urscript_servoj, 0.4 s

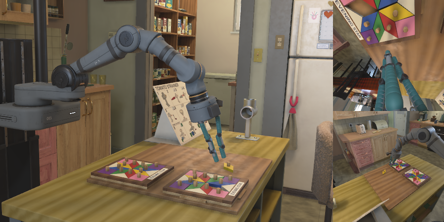R joints -11 5 52 72 -1 43 52, 766 118 904, 31 14 -94, -85 -40 -34, 21. Torso joints 759. Base. Camera 1115 -1033 1256, -42 89 -17, 90 43 3
servoj([-0.1896, 0.0905, 0.9133, 1.2532, -0.0101, 0.7573, 0.9065])
rq_move(214)
set_torso([0.759])
set_base([0.000, 0.000, 0.0000])

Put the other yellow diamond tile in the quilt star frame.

servoj([-0.4169, 0.1839, 0.9653, 1.2201, -0.2119, 0.6446, 1.5048])
set_base([0.000, 0.000, -0.0001])
